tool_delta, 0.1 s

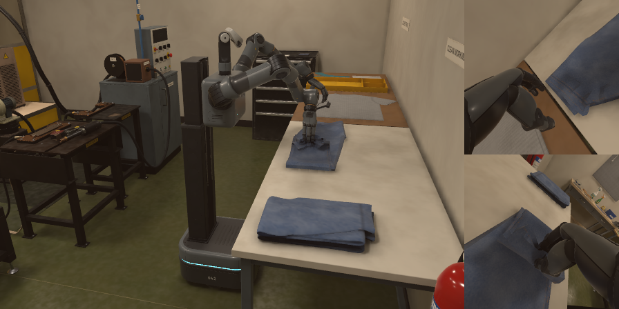R 386 681 1885, -1 100 -2, -26 -2 -97, 7, tips 17 36 123, 25 58 123, 6 60 124, -13 56 121. L 522 624 2438, 0 100 0, -91 0 42, 62, tips 16 -7 124, 27 -86 125, 6 -86 124, -16 -86 121. Base. Camera 1590, -1 37 93, 100 2 0

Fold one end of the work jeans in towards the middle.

R500484515499500499493t501508498i500496499m500498499r500500500 L500500500500500500501t500500500i500500500m500500500r500500500 B500500500
